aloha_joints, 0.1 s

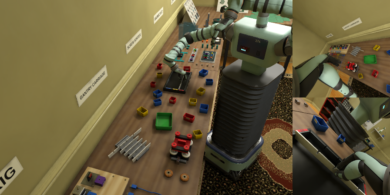R joints 6 67 -17 96 137 -108 -72, 296 -381 34, -4 4 -100, -44 89 6, 0, tips 13 34 105, 21 44 106, 5 46 105. L joints 140 43 -91 88 131 -98 103, 468 -10 514, 0 1 -100, -100 0 0, 81, tips 13 10 103, 18 -89 104, 3 -90 105. Torso joints 267. Base. Camera 1454 595 985, -51 -63 -59, -75 65 -4
[2.448, 0.757, -1.584, 1.543, 2.288, -1.702, 1.806, 1.00, 0.013, 0.010, 0.103, 0.018, -0.089, 0.104, 0.003, -0.090, 0.105, 0.111, 1.162, -0.291, 1.679, 2.400, -1.877, -1.262, 0.00, 0.013, 0.034, 0.105, 0.021, 0.044, 0.106, 0.005, 0.046, 0.105, 0.267, 0.000, 0.000, 0.000]

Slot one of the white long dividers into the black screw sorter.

[2.448, 0.756, -1.584, 1.542, 2.288, -1.702, 1.806, 1.00, 0.013, 0.010, 0.103, 0.018, -0.089, 0.104, 0.003, -0.090, 0.105, 0.112, 1.154, -0.294, 1.669, 2.392, -1.877, -1.270, 0.00, 0.014, 0.042, 0.102, 0.018, 0.037, 0.104, 0.005, 0.041, 0.103, 0.267, 0.000, 0.000, 0.000]
